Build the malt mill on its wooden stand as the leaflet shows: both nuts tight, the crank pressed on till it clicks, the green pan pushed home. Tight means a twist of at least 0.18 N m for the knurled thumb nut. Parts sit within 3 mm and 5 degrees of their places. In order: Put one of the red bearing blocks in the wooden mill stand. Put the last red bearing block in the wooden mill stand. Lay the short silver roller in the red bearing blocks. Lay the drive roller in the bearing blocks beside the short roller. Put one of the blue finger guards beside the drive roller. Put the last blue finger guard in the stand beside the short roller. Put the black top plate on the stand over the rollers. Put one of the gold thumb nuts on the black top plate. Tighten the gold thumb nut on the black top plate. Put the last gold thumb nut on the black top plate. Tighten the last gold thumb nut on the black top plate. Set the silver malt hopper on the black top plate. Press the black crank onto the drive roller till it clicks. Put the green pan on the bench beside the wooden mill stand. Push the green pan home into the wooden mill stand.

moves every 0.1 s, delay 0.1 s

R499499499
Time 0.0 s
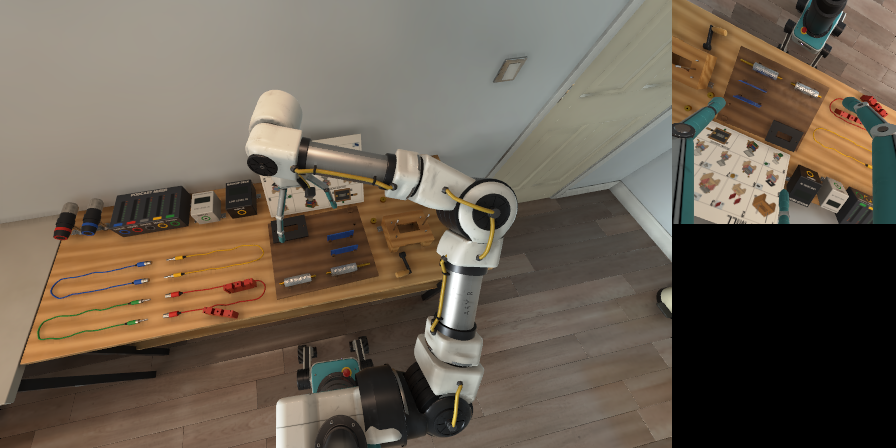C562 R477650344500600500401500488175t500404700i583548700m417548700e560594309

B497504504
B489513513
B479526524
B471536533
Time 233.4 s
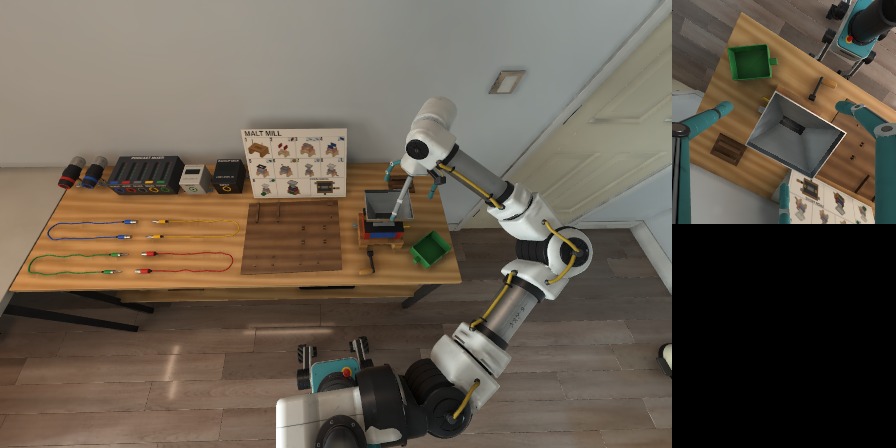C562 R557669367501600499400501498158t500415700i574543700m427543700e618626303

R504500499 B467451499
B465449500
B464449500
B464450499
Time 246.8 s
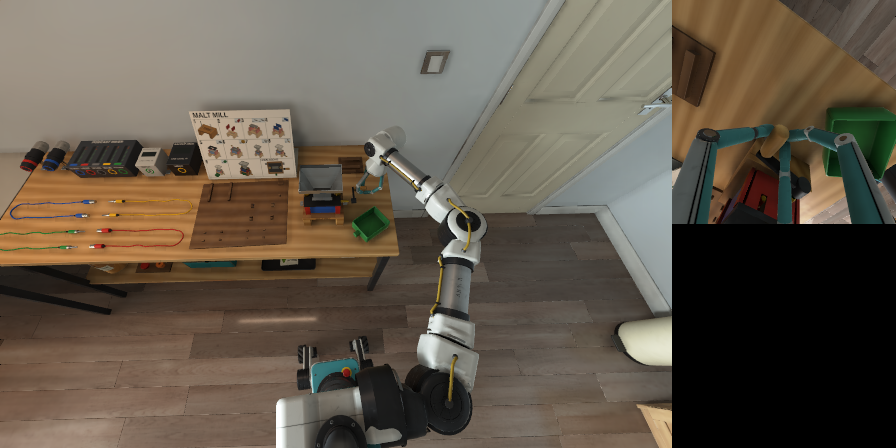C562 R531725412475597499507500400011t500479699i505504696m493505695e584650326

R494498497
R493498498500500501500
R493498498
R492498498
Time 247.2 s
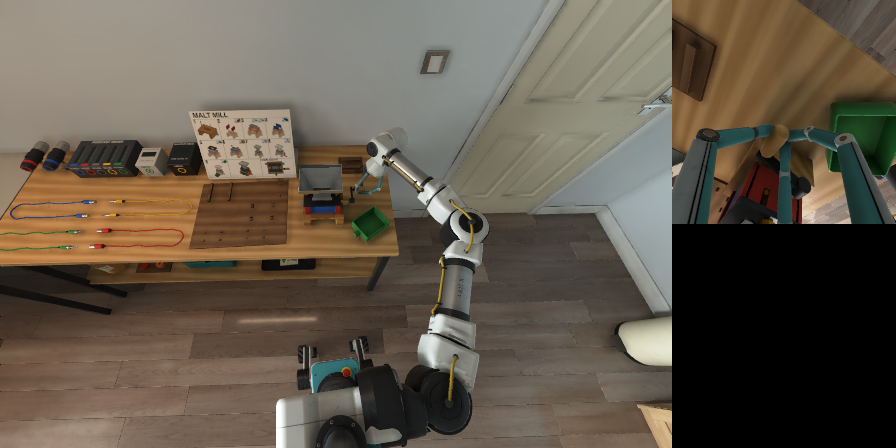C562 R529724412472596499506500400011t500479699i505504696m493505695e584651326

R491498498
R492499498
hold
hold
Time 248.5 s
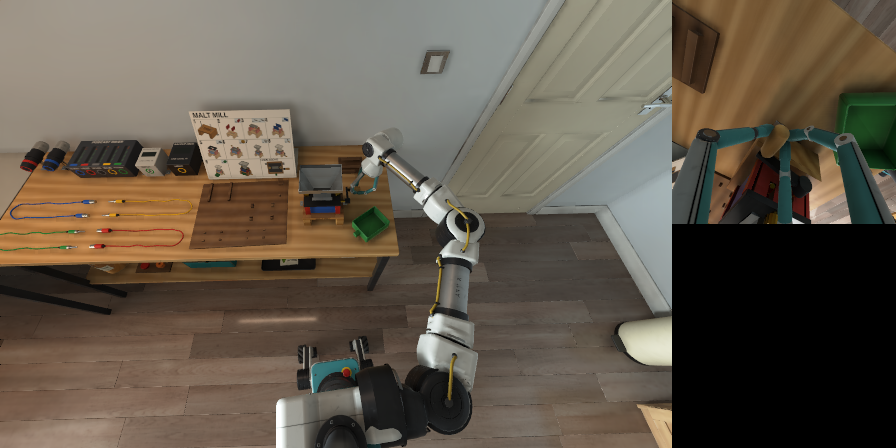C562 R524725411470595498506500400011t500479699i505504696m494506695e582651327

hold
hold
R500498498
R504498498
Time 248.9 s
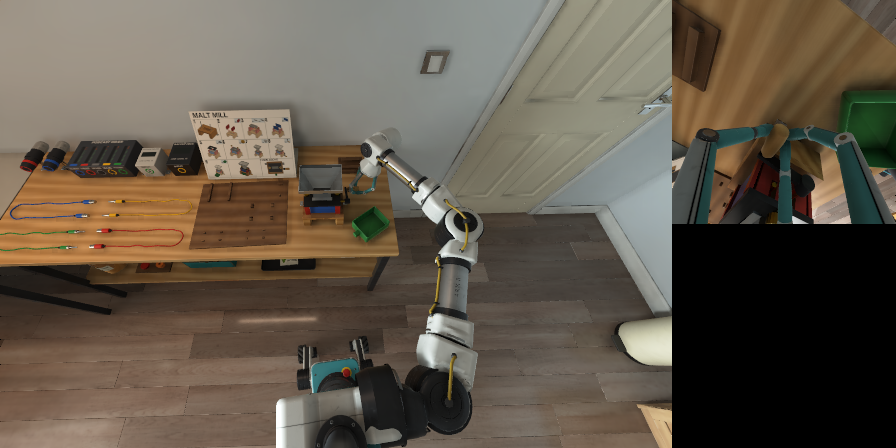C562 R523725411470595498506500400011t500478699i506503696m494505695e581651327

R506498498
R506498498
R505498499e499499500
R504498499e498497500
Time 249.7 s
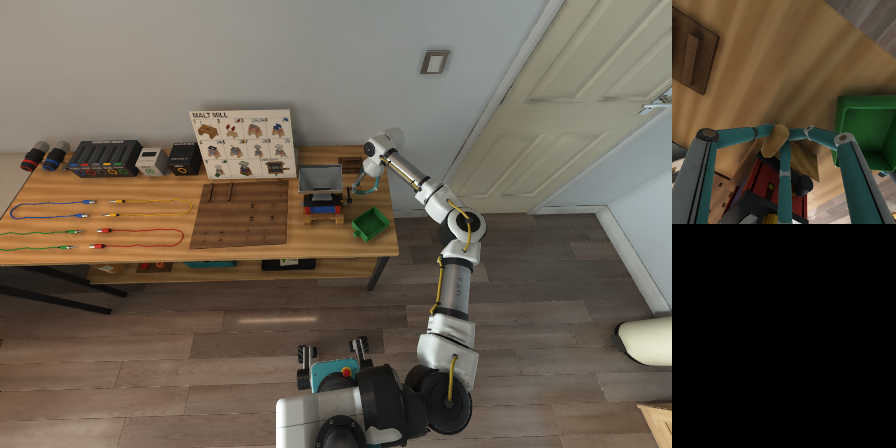C562 R526724411470595498506500400011t500478699i506503696m494505695e583650327

hold
hold
R498498498500502500500t500553472i482472485m515470487
R496497498500504500500t500554470i480471483m518469485
R494497498t500549474i480470483
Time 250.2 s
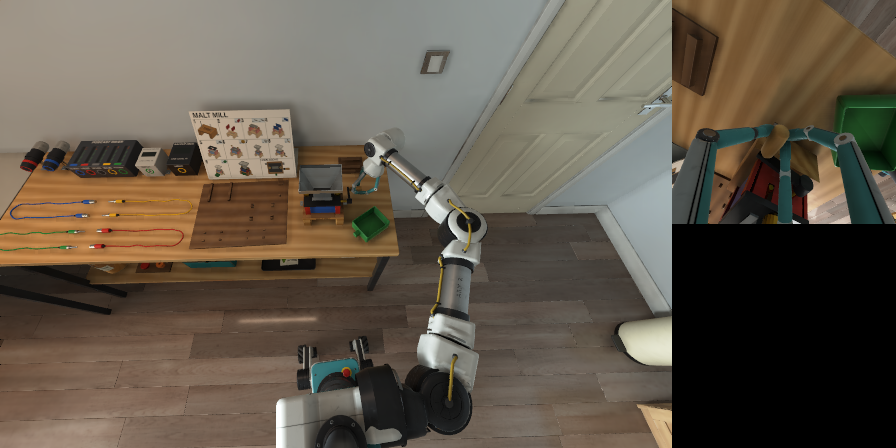C562 R525724411470595499504500400000t500494692i504498694m494497694e583650326

R493497498t500532486i459481473m541484474
R492498498
R492498498t500483508i504504505m498508505
R491498498i511499507
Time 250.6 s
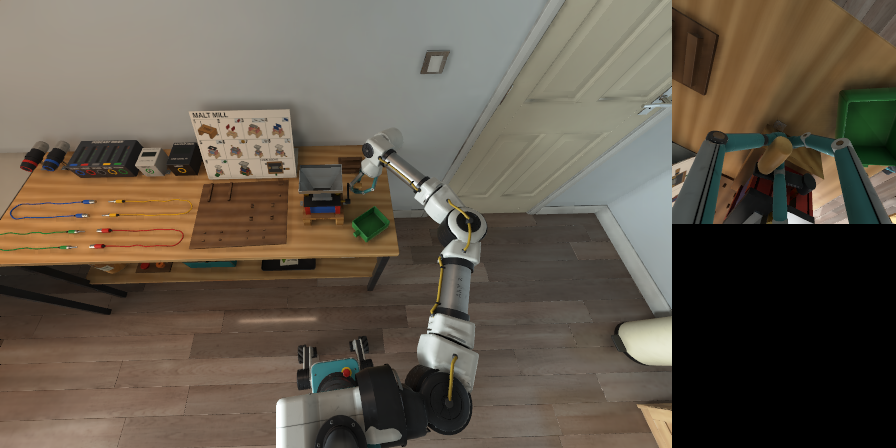C562 R523724411470595499503500400011t500506689i482503688m500488690e583650327

R492498499t500483509i520498510m494516508
R493498500t500503500i498489497m515507497
R496498500t500518491i480479483m532498484
R502498499t500525486i472474475m541492475
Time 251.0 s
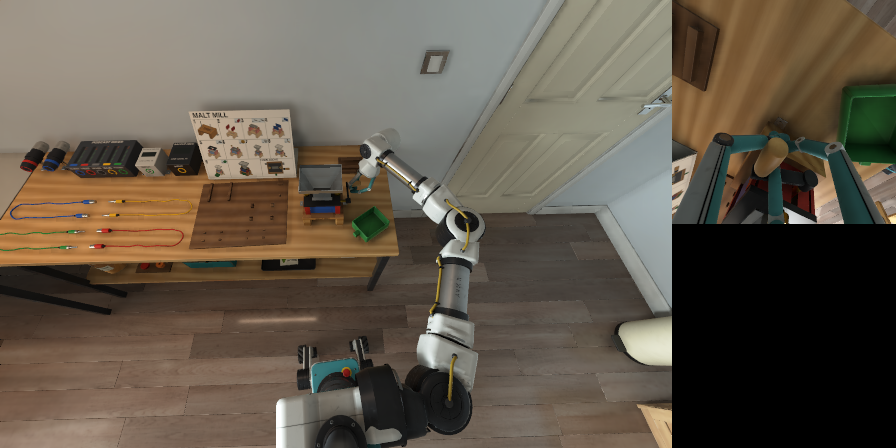C562 R522724411470595499504500400010t500504692i483501690m499486692e582651327

R507498499i475475476
R509498499t500523488i477474477m539490477
R508498500t500520490i480475479m536491480
R507498501t500519491
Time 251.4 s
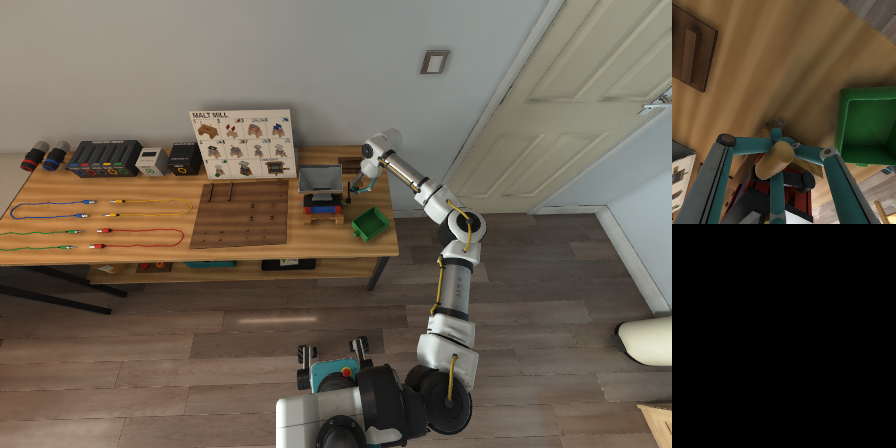C562 R524724411470595499504500400022t500511688i474500687m505485688e584651327

R507497501m536491481
Rt500519491i481474479m536491480
Rt500519490m537490479
Rt500519490i480473478
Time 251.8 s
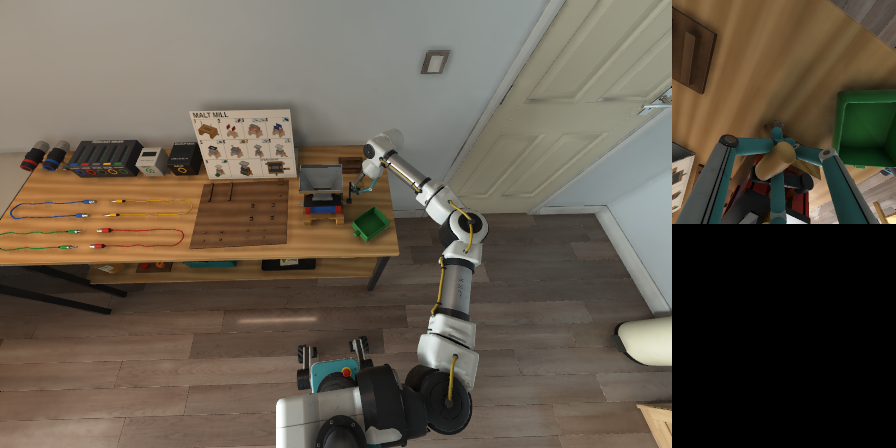C562 R525724411470595499504501400023t500512689i473500688m506486688e585651327

hold
hold
R502500500499503507500
R500503499499504513500
R498503499499504512500
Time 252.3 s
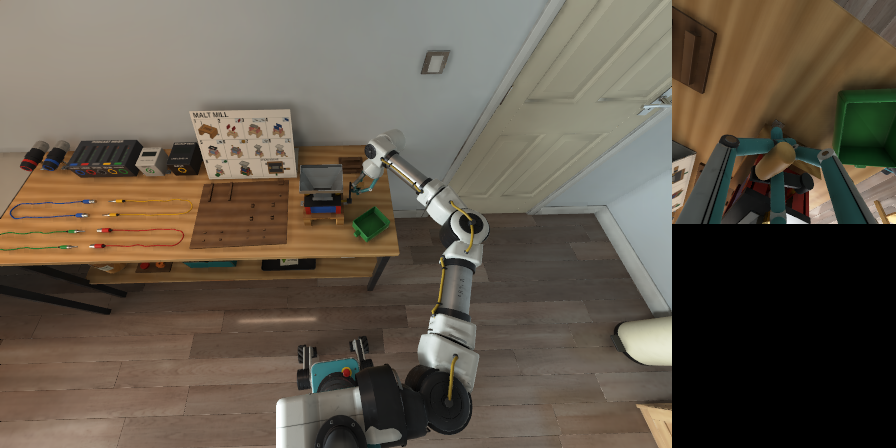C562 R525725411464593499503500400025t500512689i473499688m506485688e587653326

R495500499e501505501
R491498500499502503500e494500502
R490496500t500518490
R488497500m533492480
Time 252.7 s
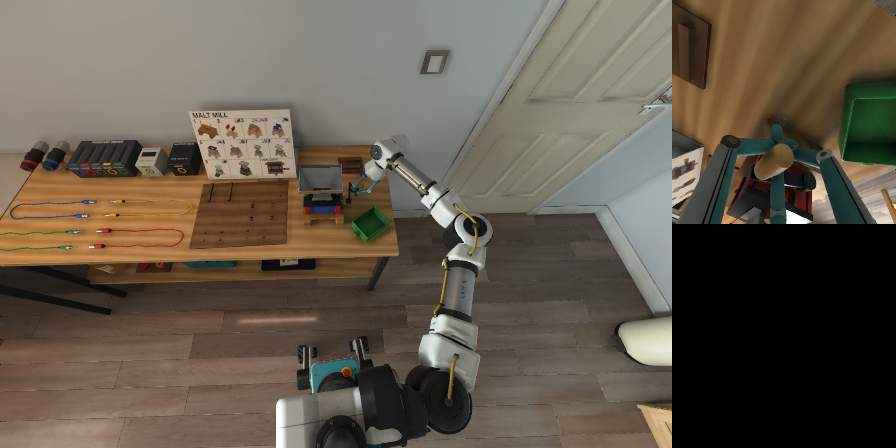C562 R522725410458591499501500400030t500514688i470498687m510483687e587653325

R488497499
R490497499
R493498498m533492480
R500498498
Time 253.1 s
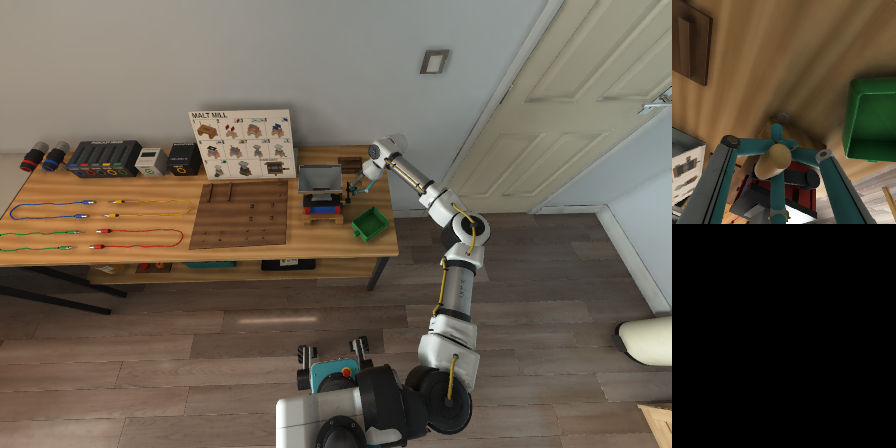C562 R520725410458591499501499400030t500514688i470498686m510483687e586654325

R508498499
R510498499
R510498500
R508497500
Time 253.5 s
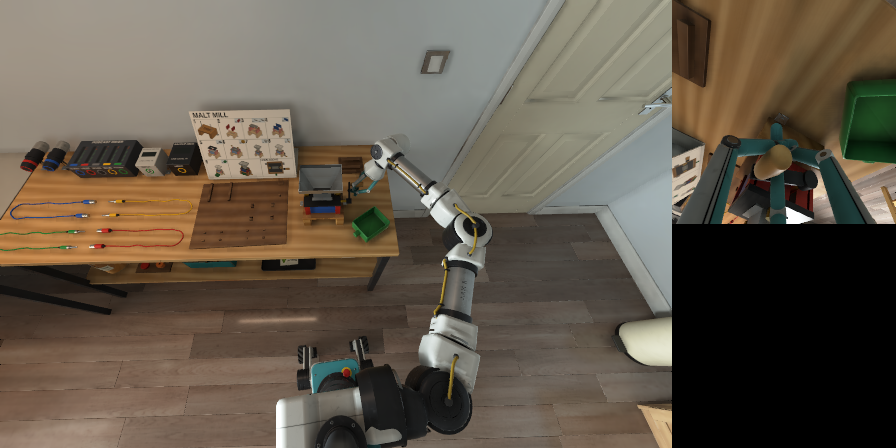C562 R523725410458591499502499400031t500515688i470498686m511483687e588654325

R507497501i483475480
hold
hold
Rt500517491
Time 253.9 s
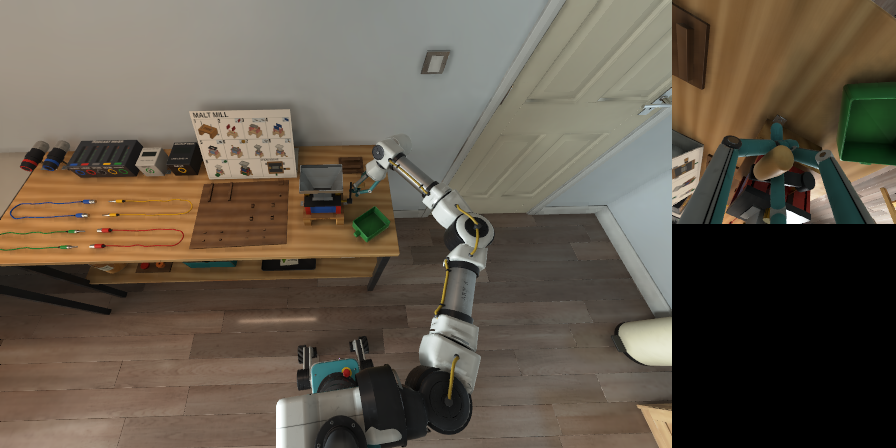C562 R524725410458591499502500400032t500516688i469498686m511483687e589654325

hold
hold
R504499500499507507500t500517490m533492480
R503501498498512512500i483474479
R502502497498512512500
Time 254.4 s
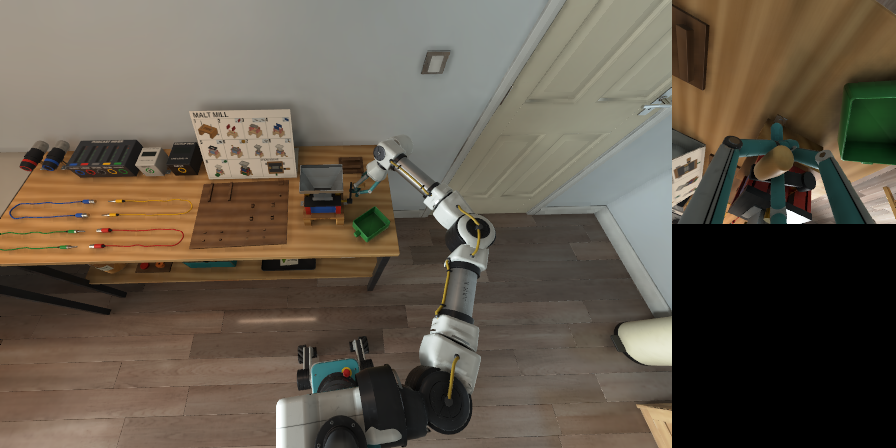C562 R524726410454589501497499400032t500516688i469498687m511483688e593656323

R500500498
R499499500
hold
R500497500
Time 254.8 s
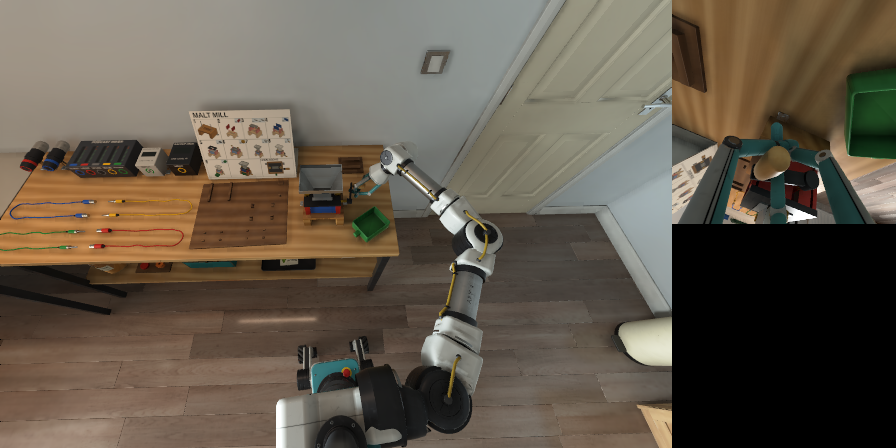C562 R523726410448586503491498400032t500516688i469498686m512483687e595657322

hold
hold
R499498500500497500500
R497498501500493500500e483500508
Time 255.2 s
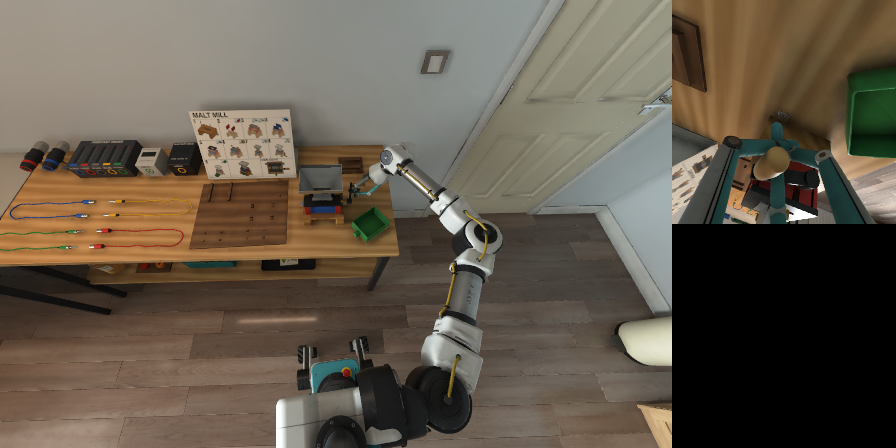C562 R522726410448585502492498400033t500516688i469498686m512482687e594657322

R495498502500491500500
R494497503500491500500t500516491i486476481
R495496503500493500500i492478487m526496484
R495497502
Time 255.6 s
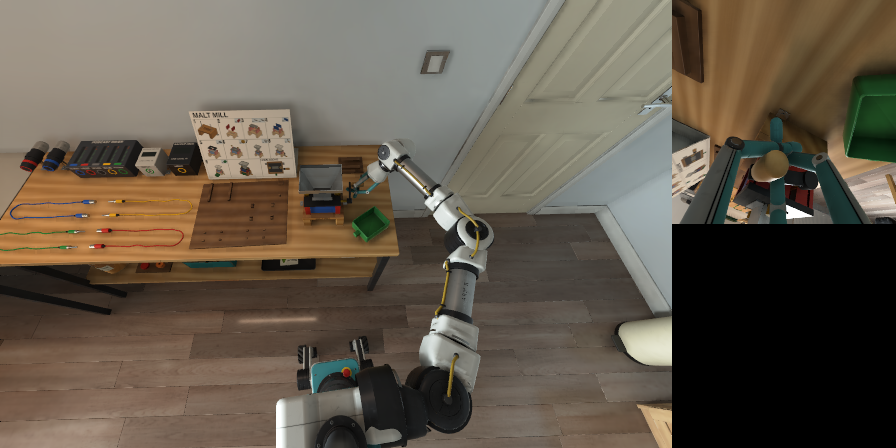C562 R520726410448585497503498400045t500521686i462495681m518479684e588657325

Rm526496484
R498497500
Rt500513493
R499497500500500500500
